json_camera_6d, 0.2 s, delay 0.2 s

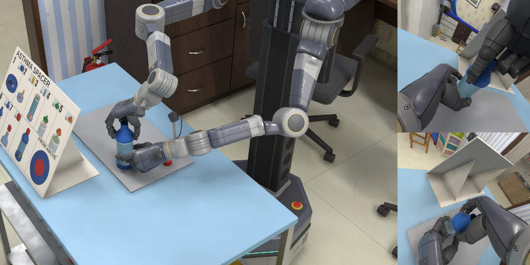R -225 7 1782, -5 78 62, -96 -22 19, 50, tips 10 13 124, 26 77 125, 6 80 126, -10 43 56, -22 42 51. L -226 59 1825, -73 -6 68, 63 -47 62, 28, tips 12 -18 124, 15 -76 125, 6 -45 62, -10 -43 56, -22 -42 51. Base. Camera 1251, 4 -78 -62
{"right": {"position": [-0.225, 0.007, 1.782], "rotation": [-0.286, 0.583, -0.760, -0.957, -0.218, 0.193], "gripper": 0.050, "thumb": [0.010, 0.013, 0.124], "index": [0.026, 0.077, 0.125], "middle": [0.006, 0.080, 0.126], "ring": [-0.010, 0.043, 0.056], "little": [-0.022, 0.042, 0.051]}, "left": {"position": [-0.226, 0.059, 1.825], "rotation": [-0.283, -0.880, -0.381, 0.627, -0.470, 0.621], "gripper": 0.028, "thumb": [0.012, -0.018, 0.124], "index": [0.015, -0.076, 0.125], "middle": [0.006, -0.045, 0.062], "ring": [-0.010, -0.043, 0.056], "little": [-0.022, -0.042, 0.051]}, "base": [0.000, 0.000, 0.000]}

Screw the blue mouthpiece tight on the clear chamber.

{"right": {"position": [-0.225, 0.008, 1.782], "rotation": [-0.297, 0.583, -0.756, -0.953, -0.223, 0.203], "gripper": 0.054, "thumb": [0.008, 0.011, 0.124], "index": [0.026, 0.079, 0.125], "middle": [0.007, 0.082, 0.126], "ring": [-0.010, 0.043, 0.056], "little": [-0.022, 0.042, 0.051]}, "left": {"position": [-0.226, 0.063, 1.825], "rotation": [-0.288, -0.878, -0.382, 0.616, -0.475, 0.629], "gripper": 0.013, "thumb": [0.015, -0.046, 0.117], "index": [0.018, -0.047, 0.117], "middle": [0.006, -0.045, 0.062], "ring": [-0.010, -0.043, 0.056], "little": [-0.022, -0.042, 0.050]}, "base": [0.000, 0.000, 0.000]}
